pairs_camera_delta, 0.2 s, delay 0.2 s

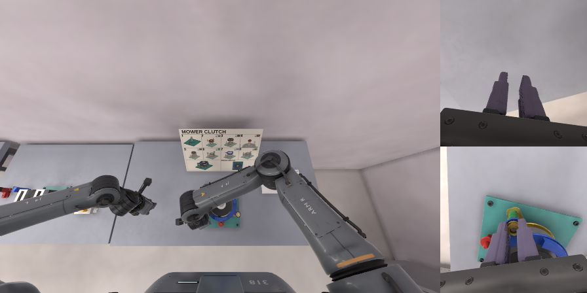R -80 336 720, 0 39 92, -42 -84 36, 16. L -326 271 692, 0 39 92, 87 46 -19, 20. Base. Head 0 67. Camera 901, 0 -39 -92

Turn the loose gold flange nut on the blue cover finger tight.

R: position x=+1 y=+0 z=+0 rotation rx=+0.3 ry=+20.3 rz=+47.0 grip=-16 | L: position x=+0 y=+0 z=+0 | base forward=+0 left=+0 turn_left=+0.0
